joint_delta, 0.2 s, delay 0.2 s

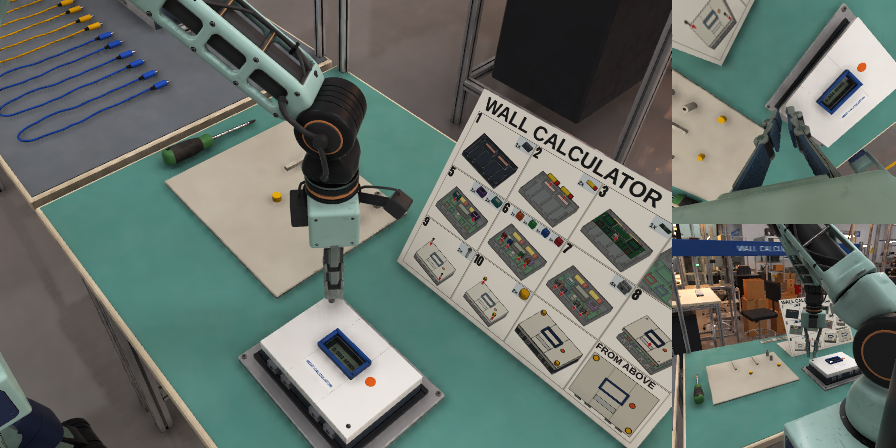R joints -18 48 -51 104 48 51 161, 493 -161 91, 0 0 -100, -60 -80 0, 13. Torso joints 424. Base. Camera 140 -582 790, 44 52 -73, 76 -65 0

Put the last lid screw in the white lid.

R497509527410453545438500 B500500500
